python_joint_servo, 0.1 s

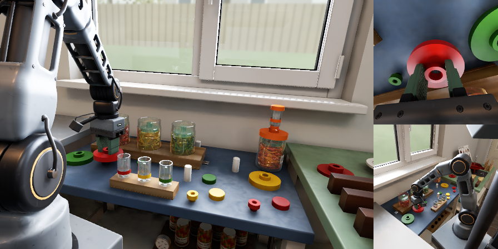R joints -22 14 122 0 45 23, 405 138 58, 0 -1 -100, 2 100 -1, 32. Torso joints 404. Base. Camera -116 -356 338, 88 38 -27, 41 -91 5
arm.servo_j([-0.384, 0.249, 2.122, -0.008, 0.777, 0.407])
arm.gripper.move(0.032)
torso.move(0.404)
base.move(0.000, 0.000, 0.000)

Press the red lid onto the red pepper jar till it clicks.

arm.servo_j([-0.382, 0.159, 2.060, -0.006, 0.930, 0.404])
arm.gripper.move(0.020)
